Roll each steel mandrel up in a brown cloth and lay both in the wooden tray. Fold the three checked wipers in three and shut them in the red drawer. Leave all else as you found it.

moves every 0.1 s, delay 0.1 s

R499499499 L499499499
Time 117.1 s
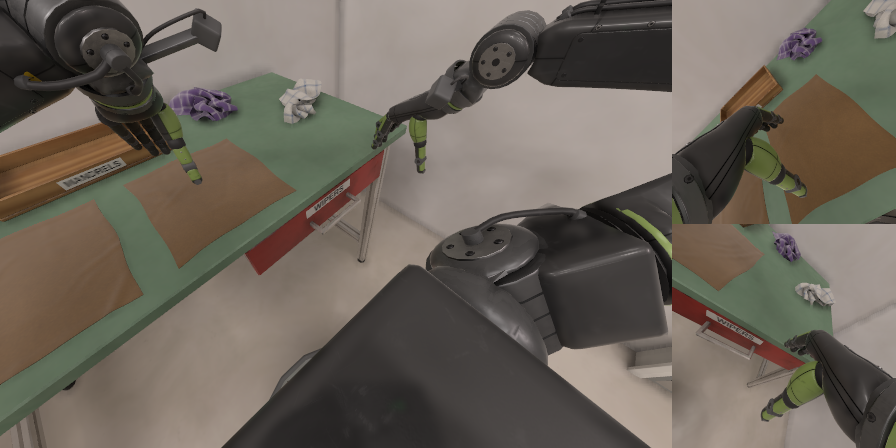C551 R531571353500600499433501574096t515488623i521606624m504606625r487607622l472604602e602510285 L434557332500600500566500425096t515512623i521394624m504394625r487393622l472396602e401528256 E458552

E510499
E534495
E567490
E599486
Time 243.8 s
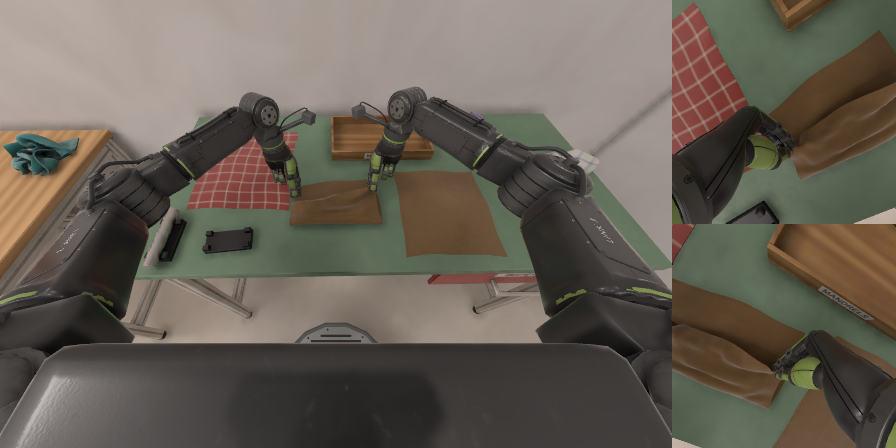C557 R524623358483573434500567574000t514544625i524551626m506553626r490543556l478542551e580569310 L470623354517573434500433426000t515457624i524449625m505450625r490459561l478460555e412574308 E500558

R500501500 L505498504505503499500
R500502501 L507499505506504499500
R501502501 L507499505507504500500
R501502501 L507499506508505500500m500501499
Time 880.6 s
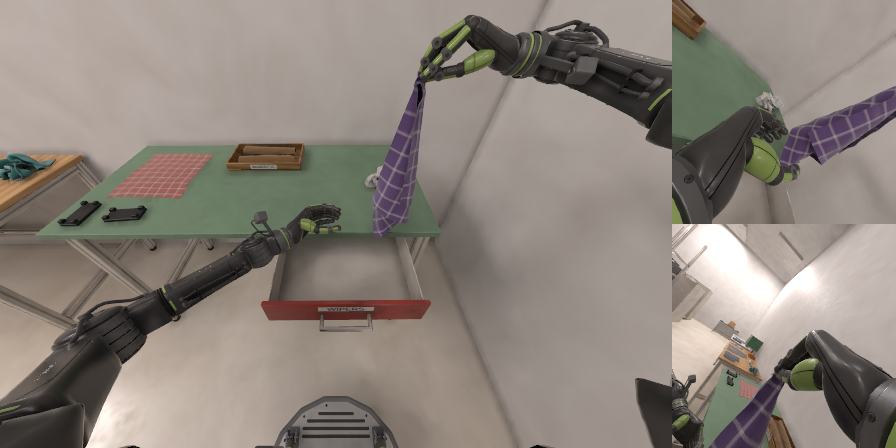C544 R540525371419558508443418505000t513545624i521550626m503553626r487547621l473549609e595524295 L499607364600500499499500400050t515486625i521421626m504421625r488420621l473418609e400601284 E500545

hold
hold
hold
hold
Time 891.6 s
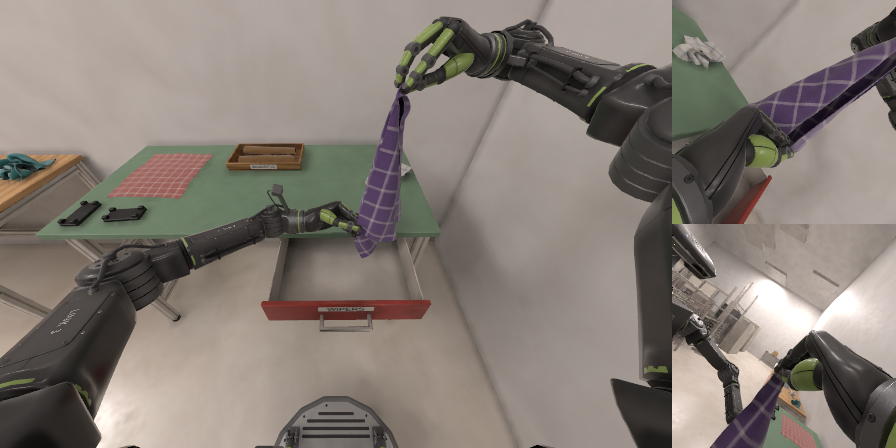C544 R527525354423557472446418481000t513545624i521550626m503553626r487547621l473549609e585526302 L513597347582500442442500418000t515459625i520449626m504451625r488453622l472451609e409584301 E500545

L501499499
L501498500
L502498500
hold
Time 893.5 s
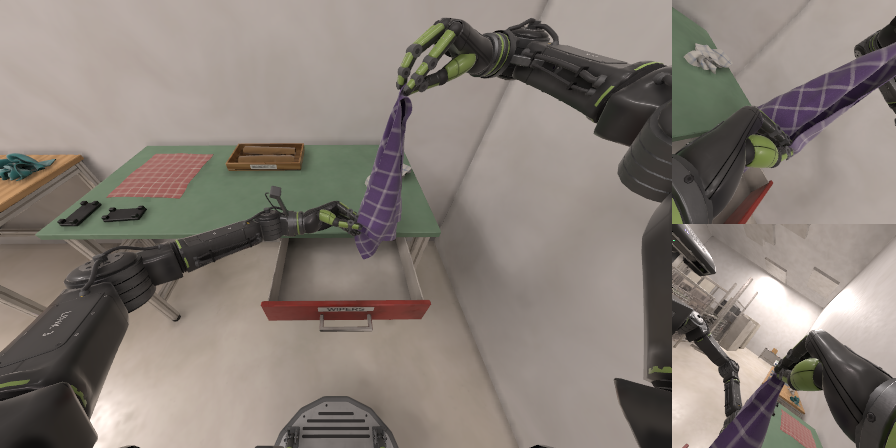C544 R528526354424559474444419482000t513545624i521550626m503553626r487547621l473549609e587525301 L512596348586500449449500414000t515458625i521448626m505452625r488453622l472451609e405583299 E500545

R504503499501502497500 L490499498500489500500
R504502499501502497500 L490497498500489500500
R504503498500502498500 L490497498500489500500
R504504498500502497500e505505499 L490497498500489500500
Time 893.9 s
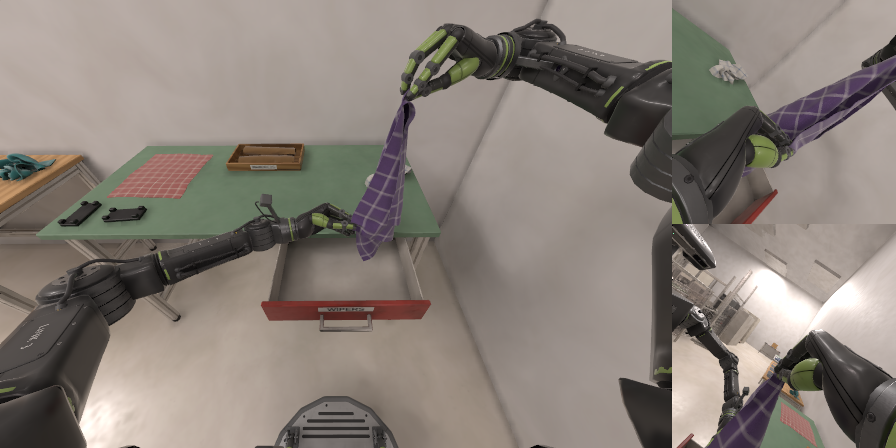C544 R530528354425562477440422483000t513545624i521550626m503553626r487547621l473549609e589524300 L508596348593500464464500407000t515458625i521448626m505451625r488453622l472451609e398585294 E500545

R504504498501502497500 L490498498501488500500
R504504499501503497500 L491498498501487499500
R504504499500503497500 L490497498500487499500
R504504498500502497500 L490496498500487500500
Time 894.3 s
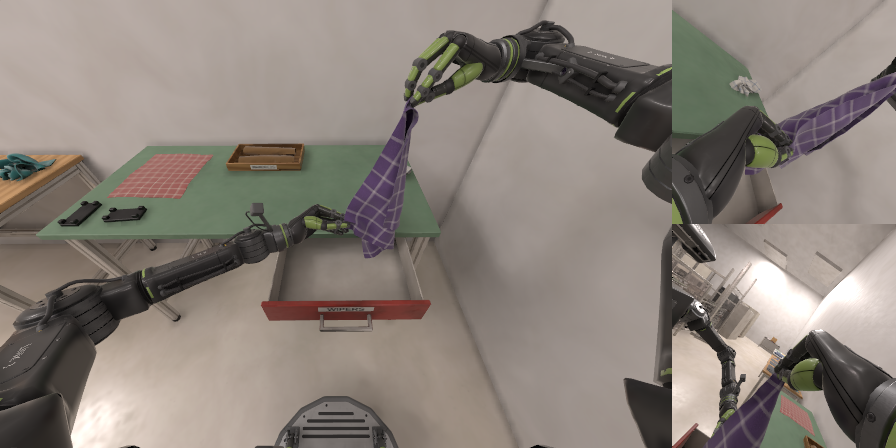C544 R532530354427565480437424485000t513545624i521550626m503553626r487547621l473549609e592525298 L504596349598500481481500402000t515458625i521448626m505451625r488453622l472451609e394591286 E500545

R504505499500502497500 L490496498500487500500
R504505499500503497500 L490496498502488501500
R504506499501503497500 L489496499504490503500
R504506498501503496500 L489494499506493507500
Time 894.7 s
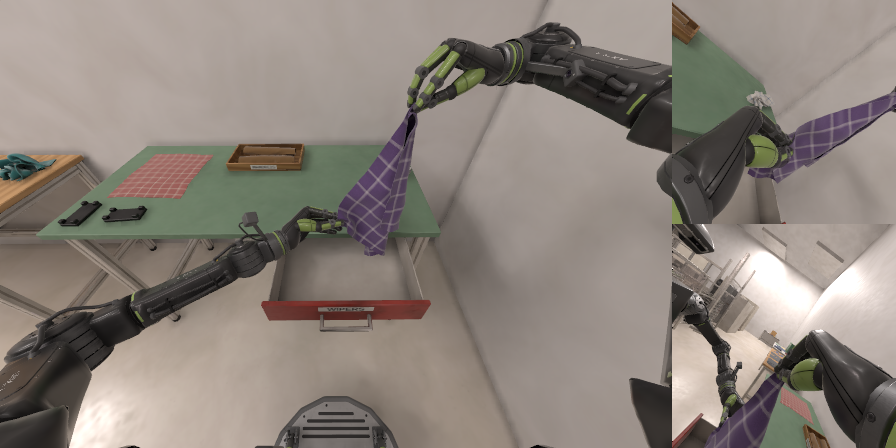C544 R534533355429568482433427487000t513545624i521550626m503553626r487547621l473549609e594524297 L500594349600501501501501400000t515458625i521448626m505451625r488453622l472451609e392598278 E500545

R504507498500503496500 L489493500508496510500
R504507499500503496500 L489493500509497511500
R504508499501503496500 L489493500509497511500
R504507499501503496500 L489493500509497512500
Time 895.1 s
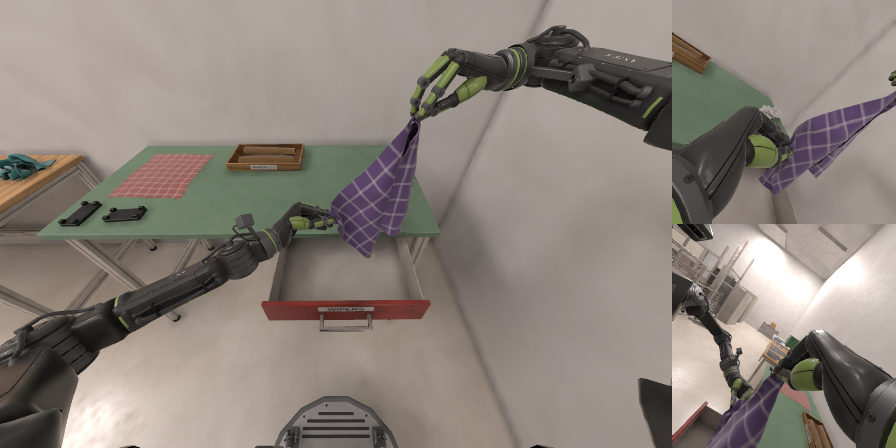C544 R536537355433572485428431490000t513546624i521550626m503553626r487547621l473549609e597524295 L495593350599514509508513401000t515458625i521448626m505451625r488453622l472451609e388594277 E500545

R504507499501503496500 L490492500509498512500
R503507498500503497500e506504497 L490493500509499512500
R503508498500503497500e507506497 L490492500510499512500
R503508499501503496500 L491492500510498512500
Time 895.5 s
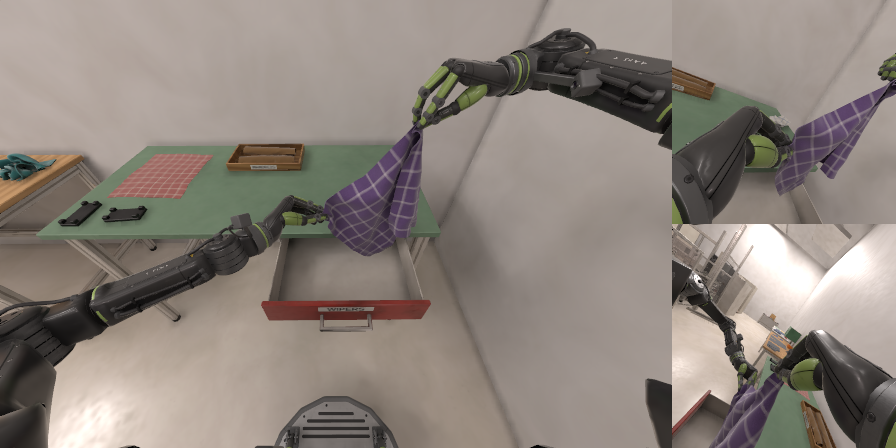C544 R538540355436576489424435493000t513546624i521550626m503553626r487547621l473549609e599524292 L490591351594529516507527404000t515457625i521448626m505451625r488453622l472451609e384587277 E500545

R502507499501503496500 L492492500510499512500
R502507499500503497500 L491493500509499512500
R502508499500503497500 L491492500509498512500e493479503
R502509498500503496500 L492492500510498513500
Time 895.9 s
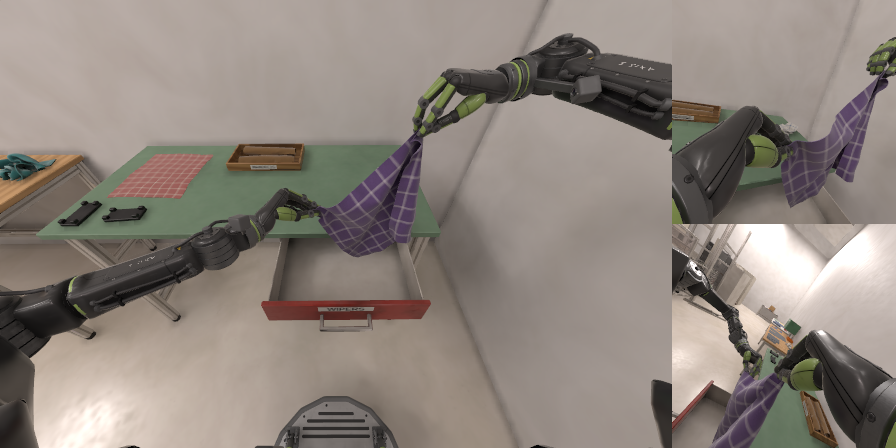C544 R539544355440579492421439496000t513546624i521550626m503553626r487547621l473549609e602524291 L486588352587543523503542409000t515457625i521448626m505451625r488453622l472451609e380579278 E500545

R502508498501503496500 L493492499510499513500
R502508499501503496500 L493492499509499512500
R501509499500503496500 L493491500508498512500
R501510499500503496500e505505498 L492491501506497513500
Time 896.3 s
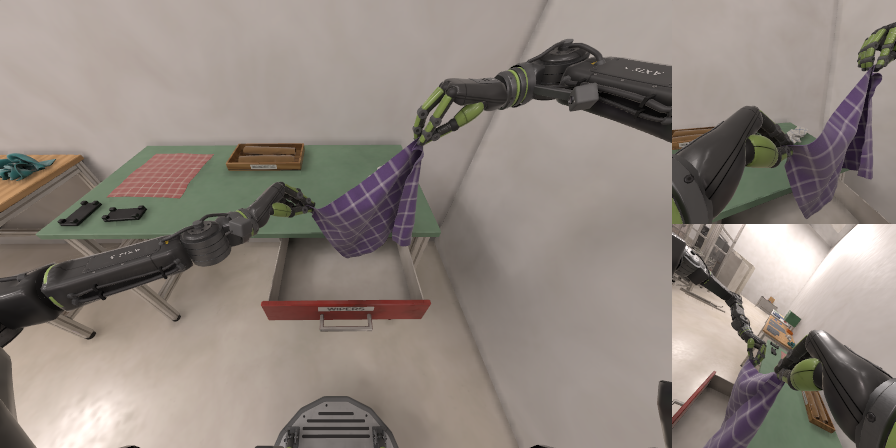C544 R541548355444583495417444499000t513546624i521550626m503553626r487547621l473549609e603523289 L483585352577554532496555417000t515457625i521448626m505451625r488453622l472451609e378571278 E500545

R501511499501503496500e506506498 L492490500503496514500
R501512499501504496500 L493490500502495514500
R501512498500504496500 L493490500501495513500
R500510498500503496500 L494490501499495513500
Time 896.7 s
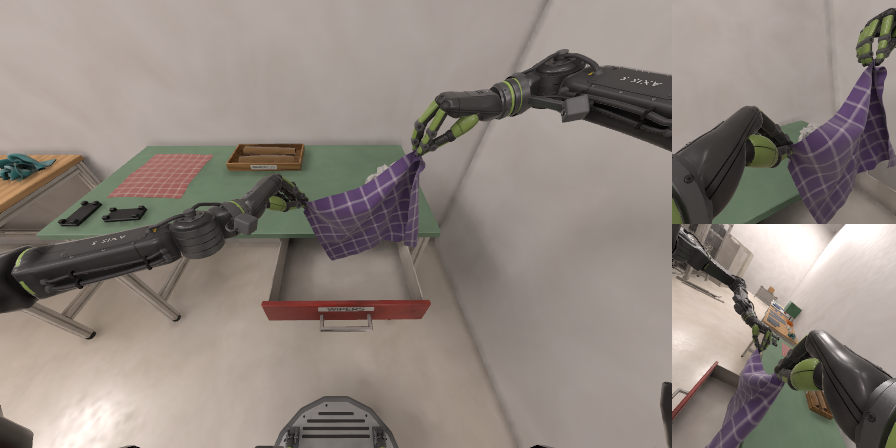C544 R541554356449586498414449504000t513546624i521550626m503553626r487547621l473549609e606525287 L479582353563566541489559420000t515457625i521448626m505451625r488453622l472451609e377562280 E500545

R499509499501503496500 L495490501497494512500
R500509499501503496500 L496491501495493510500
R500509499500503497500 L496491501494493510500
R499508499500503497500e503506500 L497492501494493510500
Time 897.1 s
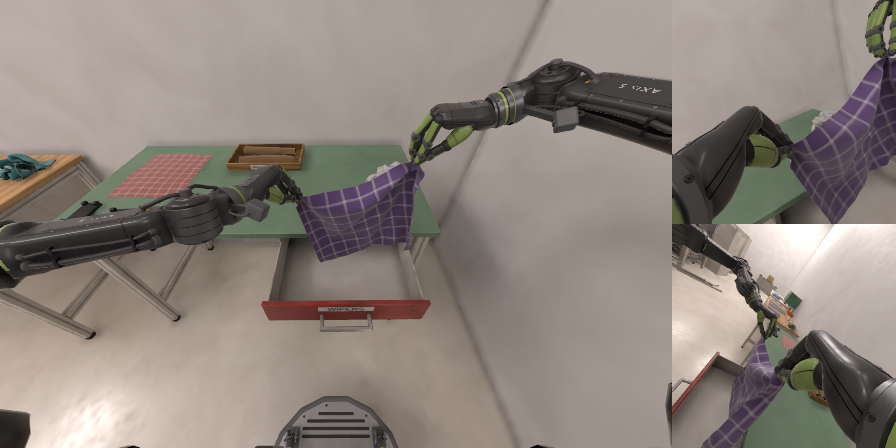C544 R541559356454589501411455507000t513546624i521550626m503553626r487547621l473549609e607525285 L476579355546578543487554417000t515457624i521448626m505451625r488453622l472451609e379553283 E500545

R499508499501502497500 L497492501494493509500
R499508499501502497500 L497492501494493509500e511480511
R499508498500503497500 L497492501494493509500e513477511
R499507498500503498500 L497492500494493508500e512481510
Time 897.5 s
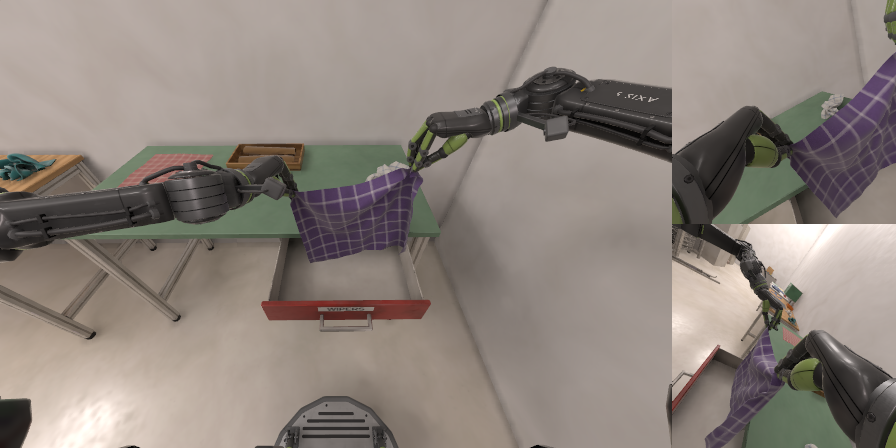C544 R541563356458591503410458510000t513546624i521550626m503553626r487547621l473549609e608526285 L474577355530587539489544411000t515456624i521448626m505451625r488453622l472451609e383544288 E500545

R499507499501502498500 L497492500494493508500
R498507499501502497500 L498492501495494508500
R497507499500502497500 L499493501495495507500
R497506499500502498500 L498494501495494507500
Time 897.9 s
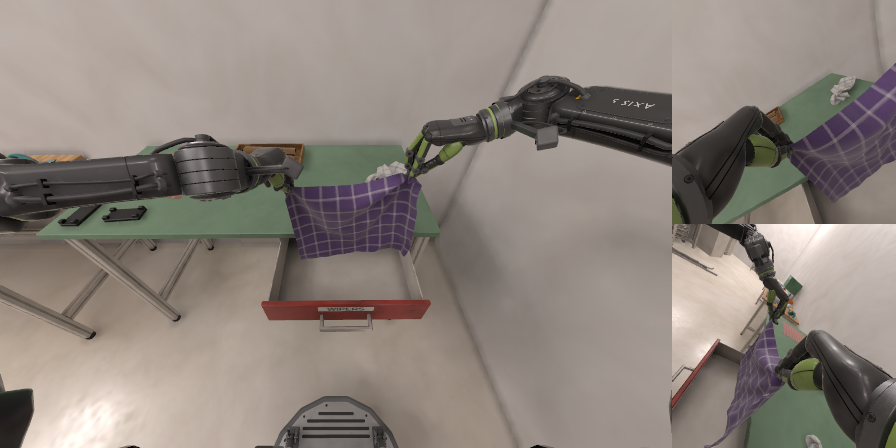C544 R541567356462592505409462514000t513546624i521550626m503553626r487547621l473549609e609526284 L472574356516593534493535407000t515456624i521448626m505451625r488453622l472451609e388537292 E500545

R498506498500502498500 L498494501496494507500t503471485
R499506498500502498500 L499494501496495506500
R498505498501501498500e500503502 L499494500496496505500
R498502499e500504502 L499496499498498504500
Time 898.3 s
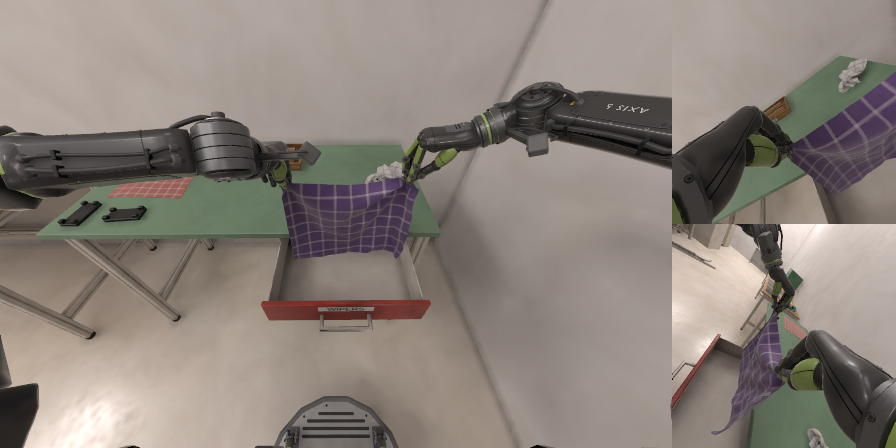C544 R540570356465594506408465516000t513546624i521550626m503553626r487547621l473549609e609525284 L471572356504596528498528404000t515456624i521448626m505451625r488453622l472451609e394532295 E500545

Re499502502 L499498499499499502500
hold
hold
hold
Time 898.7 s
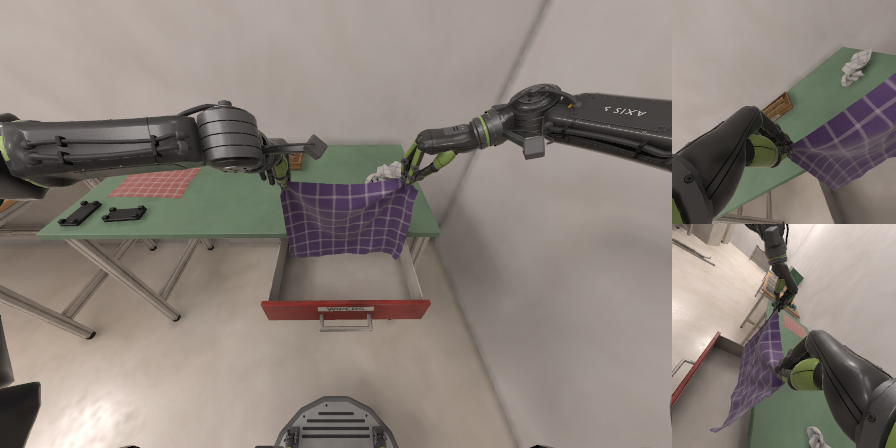C544 R540571356466594506408465516000t513546624i521550626m503553626r487547621l473549609e609526284 L471571356500597525499525403000t515456624i521448626m505451625r488453622l472451609e396530296 E500545

hold
hold
hold
hold
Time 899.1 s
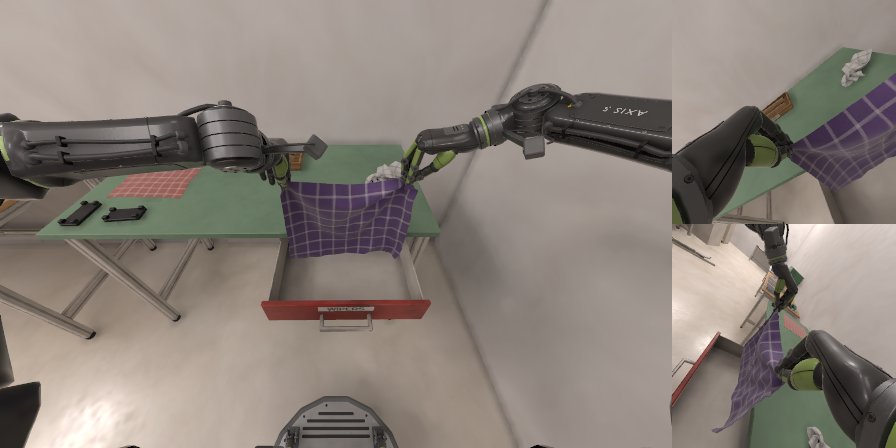C544 R540571356466594507408465516000t513546624i521550626m503553626r487547621l473549609e609526284 L471571356500597526499526403000t515456624i521448626m505451625r488453622l472451609e396530296 E500545

hold
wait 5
R500505502501501498500 L499505502
R500511505502501497500 L498511506499500500500
R500515508504500497500 L497516509498500500500
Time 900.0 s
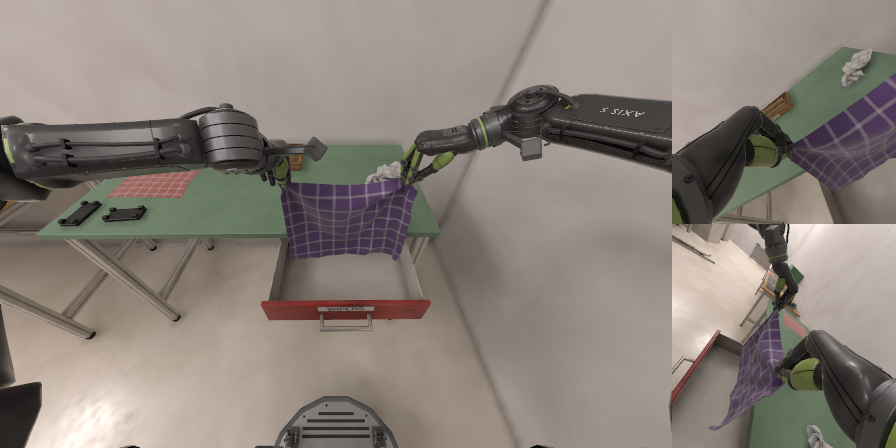C544 R540573357468594508407467517000t513546624i521550626m503553626r487547621l473549609e609526284 L470573357500597525499525403000t515456624i521448626m505451625r488453622l472451609e396531296 E500545

R500517510505500496500 L497517510498500500500e502507504
R500519510505501495500 L497519510497500500500e503507505
R500519509505501496500 L497519510497500500500e503508505
R500518508504500496500 L497519510498500500500
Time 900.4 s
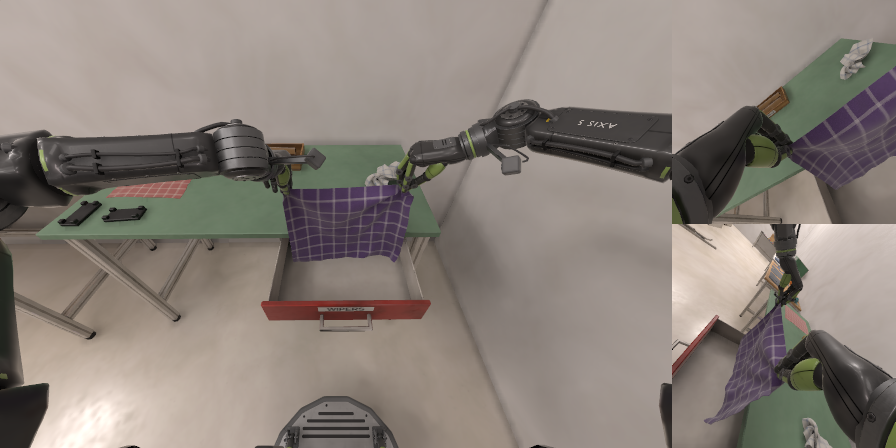C544 R541581362473595514405471515000t513546624i521550626m503553626r487547621l473549609e607528287 L470581362500598521499521402000t515456624i521448626m505451625r488453622l472451609e397534298 E500545

R501517508504500496500 L497518510498500500500
R500515508504501496500 L498515509498500499500
R500513507504501497500 L498512507
R500507503 L499507503499500500500
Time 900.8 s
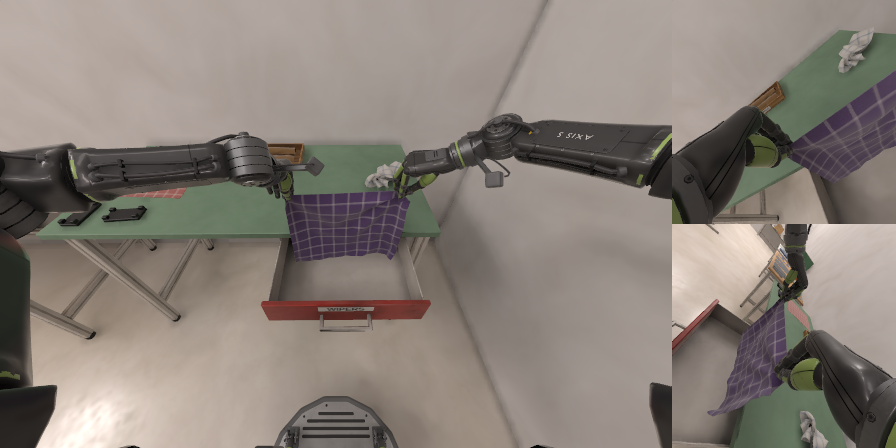C544 R541589366479596519404476514000t513546624i521550626m503553627r487547621l473549609e606530289 L469589366500598518499518402000t515456624i521448626m505451625r488453622l472451609e398538300 E500545

R500501500501500499500
hold
hold
hold
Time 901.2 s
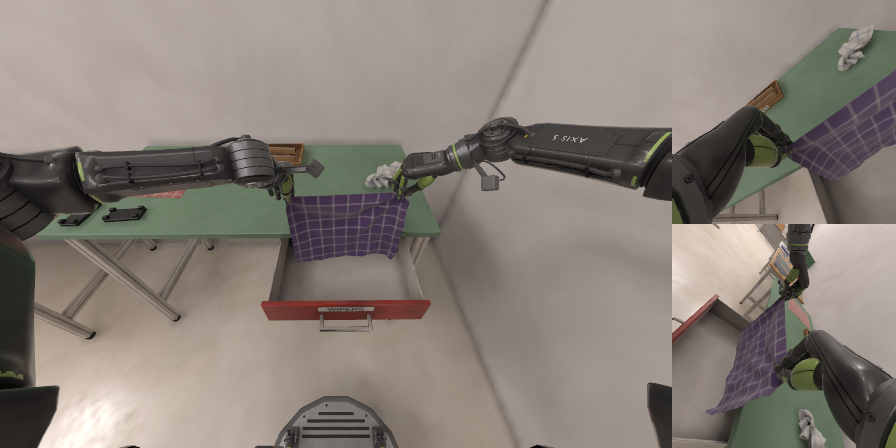C544 R541590367480596521404477514000t513546624i521550626m503553627r487547621l473549609e605531290 L469590367500599517499517401000t515456624i521448626m505451625r488453622l472451609e398539300 E500545

hold
hold
hold
hold
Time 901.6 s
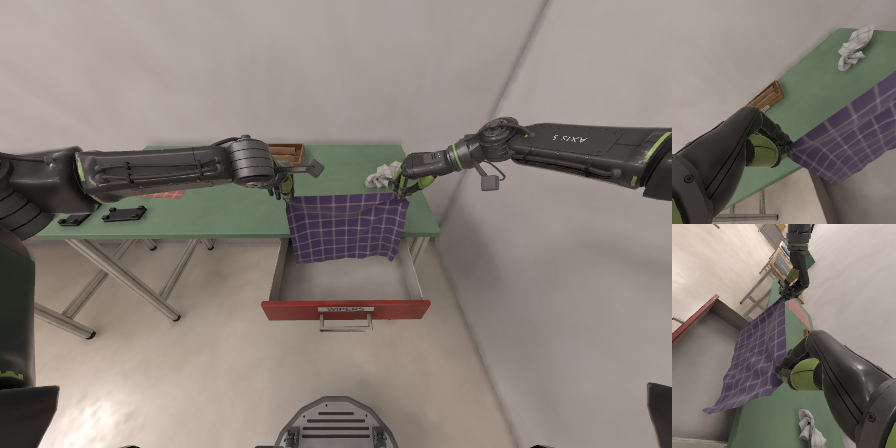C544 R541590367480596521404477514000t513546624i521550626m503553627r487547621l473549609e605531290 L469590367500599517499517401000t515456624i521448626m505451625r488453622l472451609e398539300 E500545

hold
hold
hold
hold
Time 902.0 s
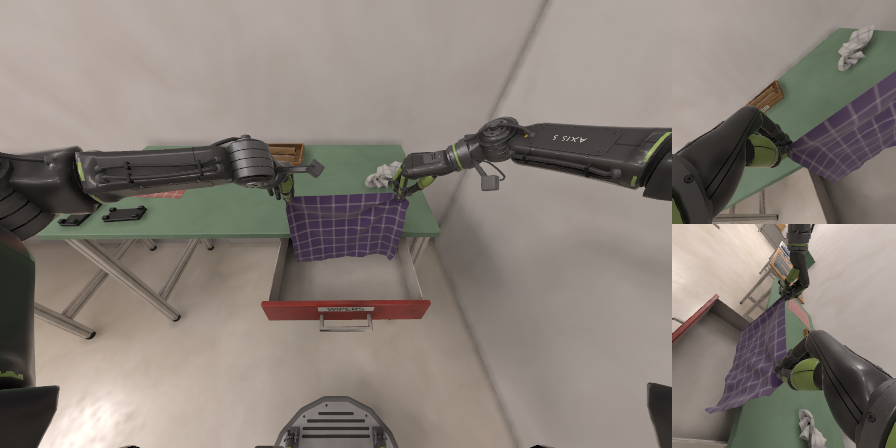C544 R541590367480596521404477514000t513546624i521550626m503553627r487547621l473549609e605531290 L469590367500599517499517401000t515456624i521448626m505451625r488453622l472451609e398539300 E500545

hold
hold
hold
hold
